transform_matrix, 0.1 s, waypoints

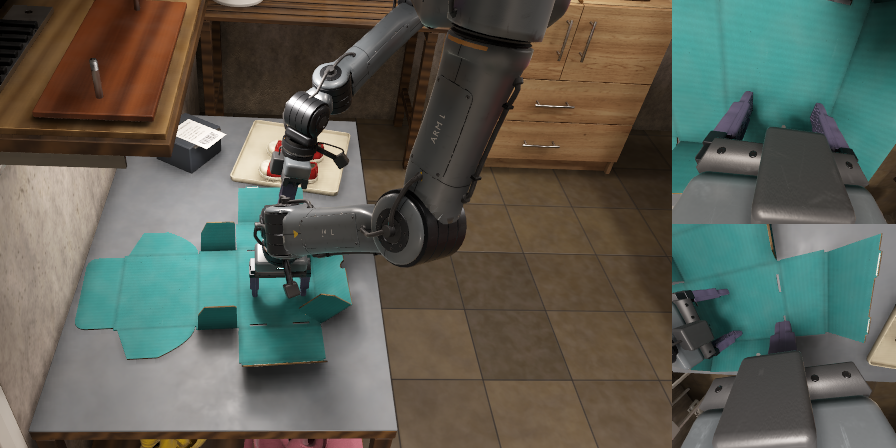R 240 -117 109, 18 13 -97, 3 -99 -12, 0. L 255 23 17, 0 -20 -98, -100 1 0, 84. Base. Camera 314 908 964, -13 -74 -66, -99 11 8
right matrix: 0.982 0.033 0.185 0.240 0.009 -0.992 0.127 -0.117 0.187 -0.123 -0.975 0.109; gripper: 0.000
left matrix: -0.014 -1.000 -0.003 0.255 -0.980 0.015 -0.201 0.023 0.201 0.000 -0.980 0.017; gripper: 0.084
base: 0.000 0.000 0.000

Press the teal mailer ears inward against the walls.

right matrix: 0.987 0.029 0.158 0.356 0.010 -0.993 0.121 -0.135 0.161 -0.117 -0.980 0.092
left matrix: -0.015 -1.000 -0.003 0.254 -0.978 0.016 -0.206 0.023 0.206 0.000 -0.978 0.009
base: 0.001 0.000 0.001
